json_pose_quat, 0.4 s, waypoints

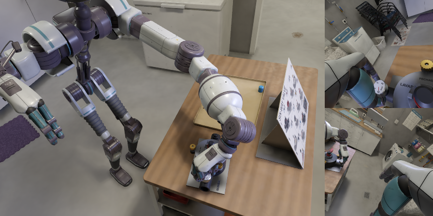R 496 -456 1293, 0 0 -100, 100 0 0, 119, tips 21 -14 152, 30 130 154, 6 130 155. L 838 -128 902, 0 -1 -100, 42 91 -1, 23, tips 20 -28 153, 22 -88 155, 9 -56 78. Base. Camera 1124 -569 1795, -52 49 -69, 76 64 -12
{"right": {"position": [0.496, -0.456, 1.293], "rotation": [0.000, -0.707, -0.707, 0.000], "gripper": 0.119, "thumb": [0.021, -0.014, 0.152], "index": [0.030, 0.130, 0.154], "middle": [0.006, 0.130, 0.155]}, "left": {"position": [0.838, -0.128, 0.902], "rotation": [0.001, -0.213, -0.977, 0.005], "gripper": 0.023, "thumb": [0.020, -0.028, 0.153], "index": [0.022, -0.088, 0.155], "middle": [0.009, -0.056, 0.078]}, "base": [0.000, 0.000, 0.000]}

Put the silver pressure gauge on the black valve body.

{"right": {"position": [0.496, -0.455, 1.293]}, "left": {"position": [0.837, -0.127, 0.905], "rotation": [0.002, -0.056, -0.998, 0.003], "gripper": 0.026, "thumb": [0.020, -0.027, 0.153], "index": [0.022, -0.090, 0.155]}}
